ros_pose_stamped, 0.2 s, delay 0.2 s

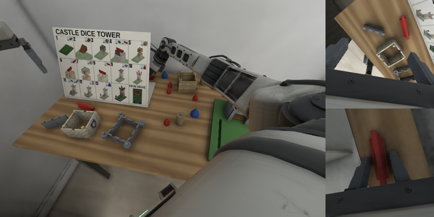R 655 -320 18, 40 35 -85, 65 -76 0, 37. L 600 131 220, 0 0 -100, 0 -100 0, 110. Base. Head -34 49. Camera 105 -44 423, 55 -37 -75, -56 -83 0
right_pose: {position: {x: 0.6552, y: -0.3197, z: 0.0178}, orientation: {x: -0.902, y: -0.331, z: -0.259, w: 0.097}}
right_gripper: {position: 0.0371}
left_pose: {position: {x: 0.5995, y: 0.1307, z: 0.2196}, orientation: {x: -1.000, y: -0.001, z: 0.000, w: 0.000}}
left_gripper: {position: 0.1100}
base: {forward: 0.0000, left: 0.0000, turn_left: 0.000}
head: {pan: -0.598, tilt: 0.849}

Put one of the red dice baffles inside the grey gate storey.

right_pose: {position: {x: 0.6550, y: -0.3195, z: 0.0171}, orientation: {x: -0.903, y: -0.332, z: -0.256, w: 0.094}}
right_gripper: {position: 0.0001}
left_pose: {position: {x: 0.5994, y: 0.1306, z: 0.2198}, orientation: {x: -1.000, y: -0.001, z: 0.000, w: 0.000}}
